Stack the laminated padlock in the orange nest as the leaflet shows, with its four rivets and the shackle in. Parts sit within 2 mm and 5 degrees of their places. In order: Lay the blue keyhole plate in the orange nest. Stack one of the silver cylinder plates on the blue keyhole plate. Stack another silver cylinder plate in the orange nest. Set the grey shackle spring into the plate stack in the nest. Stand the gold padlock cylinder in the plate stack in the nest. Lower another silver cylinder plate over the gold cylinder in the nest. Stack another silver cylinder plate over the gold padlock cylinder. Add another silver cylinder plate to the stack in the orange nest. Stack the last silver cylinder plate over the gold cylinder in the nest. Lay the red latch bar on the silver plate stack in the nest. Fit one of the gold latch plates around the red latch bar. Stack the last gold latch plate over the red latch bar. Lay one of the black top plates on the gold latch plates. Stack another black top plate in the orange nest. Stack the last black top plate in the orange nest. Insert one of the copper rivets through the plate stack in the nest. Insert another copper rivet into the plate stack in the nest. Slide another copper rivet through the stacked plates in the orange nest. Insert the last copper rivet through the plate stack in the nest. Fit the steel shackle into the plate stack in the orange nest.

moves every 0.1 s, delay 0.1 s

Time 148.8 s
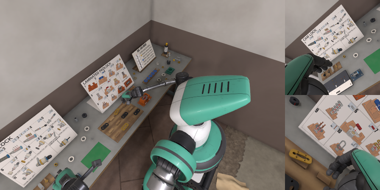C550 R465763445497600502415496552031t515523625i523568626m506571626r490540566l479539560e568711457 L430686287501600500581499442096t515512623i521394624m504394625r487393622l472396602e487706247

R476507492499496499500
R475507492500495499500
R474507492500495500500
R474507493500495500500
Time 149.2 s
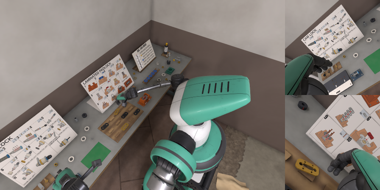C550 R454766442499600501411498546040t515519625i523574626m506574625r490540566l479539560e559713452 L430686287501600499581499442096t515512623i521394624m504394625r487393622l472396602e487706247

R474507493499495500500
R475506493500495499500
R476507493500495499500
R482509493500496500500
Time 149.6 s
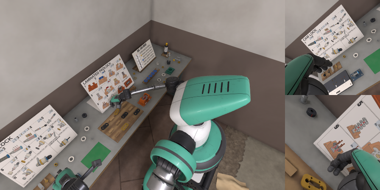C550 R443769439500600501408500540040t515519625i523574626m506574625r490540566l479539560e549713446 L430686288501600499581499442096t515512623i521394624m504394625r487393622l472396602e487706247

R489511494500497500500
R496511496
R501508498
R503504499
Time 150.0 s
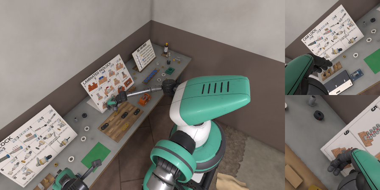C550 R439773437500600500407500536040t515519625i523574626m506575625r490540566l479539560e546714442 L430686287501600499581499442096t515512623i521394624m504394625r487393622l472396602e487706247

R505501499
R506501498e505498505
R506501498
R506501499t500498500
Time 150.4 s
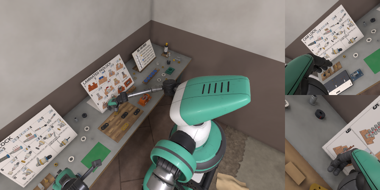C550 R441773437500600501407500536039t515521624i523574626m506575625r490540566l479539560e547713444 L430686287501600500581499442096t515512623i521394624m504394625r487393622l472396602e487706247

R506501499
R505501499t500496500
Rt499495501
R501499500
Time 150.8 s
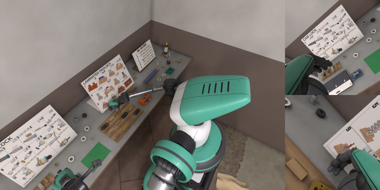C550 R443773436500600500407500536039t515521624i523574626m506575625r490540566l479539560e549714445 L430686287501600500581499442096t515512623i521394624m504394625r487393622l472396602e487706247

R501496500500500501500t500496501
R501493500
R502490499500500502500t500501500
R506491497
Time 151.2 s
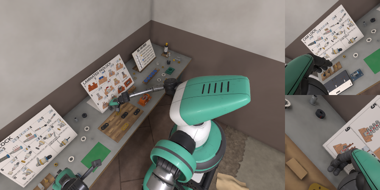C550 R443772436499600500407499536043t515517625i523574626m506575625r490540566l479539560e550713446 L430686288501600500581499442096t515512623i521394624m504394625r487393622l472396602e487706247

R511495496501500501500
R512498496501500501500
R510500496
R507501497500500501500
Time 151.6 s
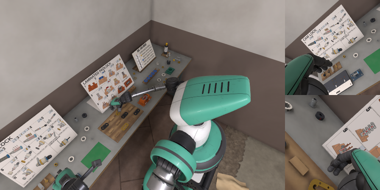C550 R447770435497600502407497536041t515518625i523574626m506575625r490540566l479539560e554714449 L430686287501600500581499442096t515512623i521394624m504394625r487393622l472396602e487706247

R505501498
R503500499
hold
hold
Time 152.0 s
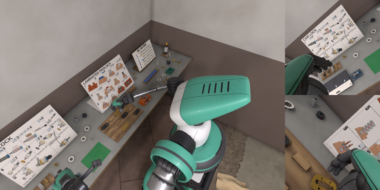C550 R449770434496600501407496536041t515518625i523574626m506575625r490540566l479539560e555715449 L430686287501600500581499442096t515512623i521394624m504394625r487393622l472396602e487706247

R501502500500499500500
R501506500500497500500
R501510500500495500500
R501510500500495500500
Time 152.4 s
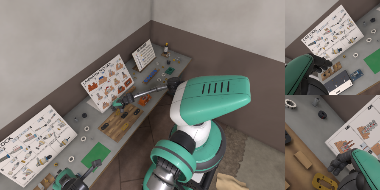C550 R449772434496600501406496533041t515518625i523574626m506575625r490540566l479539560e556715449 L430686287501600500581499442096t515512623i521394624m504394625r487393622l472396602e487706247

R501509500500496500500
R501507499500497500500
R501504499500498500500
R500501500t500501500
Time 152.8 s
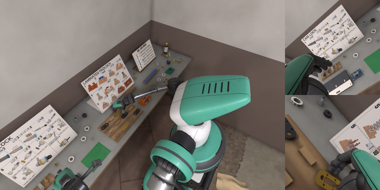C550 R449775433496600501404496528041t514519625i523574626m506575625r490540566l479539560e556716449 L430686287501600500581499442096t515512623i521394624m504394625r487393622l472396602e487706247

hold
Rt501504500i500495500m500497500
Rt501506500i500493500m500495500
Ri500493500m500495500
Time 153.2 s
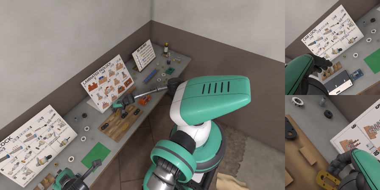C550 R449775433496600501404496528036t515520625i524570626m506572625r490540566l479539560e556716449 L430686287501600500581499442096t515512623i521394624m504394625r487393622l472396602e487706247

Rt500506500i500492500m500495500
Rt500506500i500495500m500495500
Rt500501499i500498499m500495500
Rt500505499i500494499m500499500
Rt501510498i499492498m500497499r500500499l500500499
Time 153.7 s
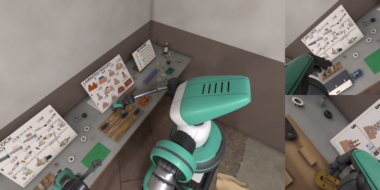C550 R449775433496600501404496528030t515522625i524566626m506567626r490540566l479539560e556716449 L430686287501600500581499442096t515512623i521394624m504394625r487393622l472396602e487706247

R501501500t501516497i499490498m500495498r500500497l501500497
Rt501517496i498489497m500494497
R501500500r500500497
R501494500r500500497l501500497
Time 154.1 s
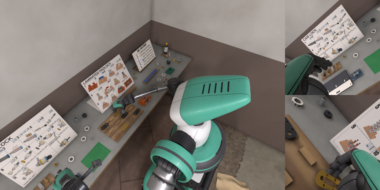C550 R449775433496600501404496528027t515524625i524566626m506567625r491540563l479539557e556716449 L430686287501600500581499442096t515512623i521394624m504394625r487393622l472396602e487706247

R502485501
R505475503500502501500r500500497e505488510
R511471508500504500500t502516496r499500497l500500498
R523474514500505500500
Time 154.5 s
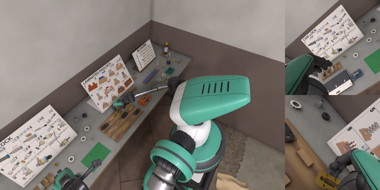C550 R451768434496600501405495530027t514524625i524565626m507567625r491540560l480539554e559712453 L430686287501600499581499442096t515512623i521394624m504394625r487393622l472396602e487706247

R533481521500506500500
R541490525500507500500r500501498l500501499
R543496527499507500500
R544499527499507499500
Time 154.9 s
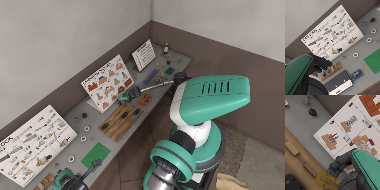C550 R465761443495600502408495538027t514524625i524565626m507567625r490540558l479540553e574710460 L430686287501600500581499442096t515512623i521394624m504394625r487393622l472396602e487706247

R544500527500508499500t503516496r500501499l500501499e542489512
R544500527500508499500
R543499527500507500500
R542499527500507500500r500502499l500501499
